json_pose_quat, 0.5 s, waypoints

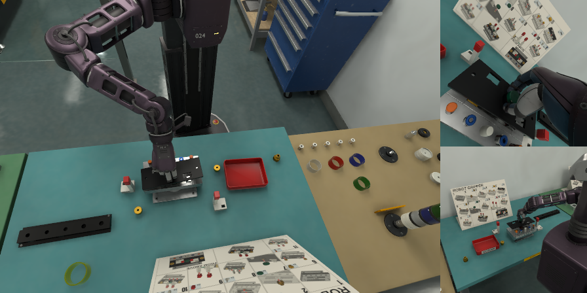R 535 -265 120, 0 0 -100, 98 -19 0, 19, tips 13 22 104, 20 54 105, 6 55 105, -8 34 50, -17 33 45. Base. Camera 831 -291 749, -45 28 -85, 37 92 10
{"arm": {"position": [0.535, -0.265, 0.120], "rotation": [0.001, -0.771, -0.636, -0.001], "gripper": 0.019, "thumb": [0.013, 0.022, 0.104], "index": [0.020, 0.054, 0.105], "middle": [0.006, 0.055, 0.105], "ring": [-0.008, 0.034, 0.050], "little": [-0.017, 0.033, 0.045]}, "base": [0.000, 0.000, 0.000]}

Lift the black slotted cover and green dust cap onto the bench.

{"arm": {"position": [0.599, -0.277, 0.116], "rotation": [0.001, -0.771, -0.637, -0.001], "gripper": 0.005, "thumb": [0.014, 0.037, 0.100], "index": [0.019, 0.046, 0.102], "middle": [0.005, 0.049, 0.103], "ring": [-0.009, 0.035, 0.048], "little": [-0.017, 0.034, 0.043]}, "base": [0.000, 0.000, -0.001]}
